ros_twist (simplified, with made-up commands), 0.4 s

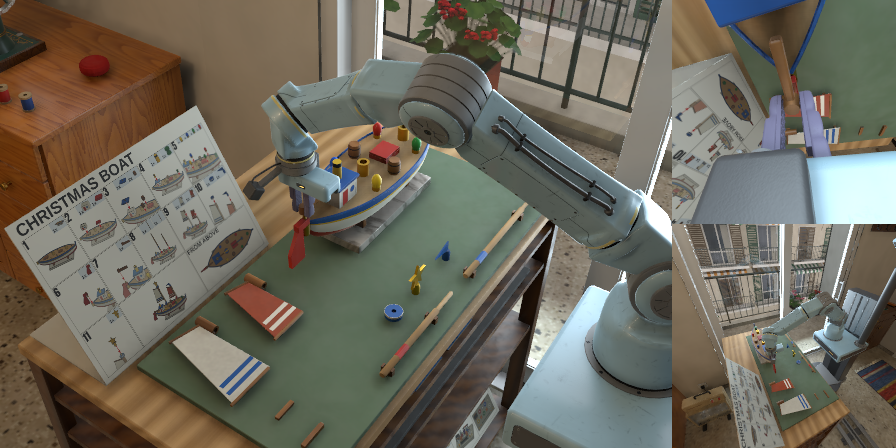R 659 71 159, 0 -4 -100, -100 3 0, 15. Base. Camera -31 942 1054, 44 -62 -65, -82 -57 0

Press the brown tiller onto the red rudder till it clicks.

twist: {linear: {x: -0.002, y: -0.002, z: -0.017}, angular: {x: 0.01, y: -0.02, z: 0.00}}
gripper: {position: 0.007}
cmd_vel: {linear: {x: 0.000, y: 0.000}, angular: {z: 0.000}}
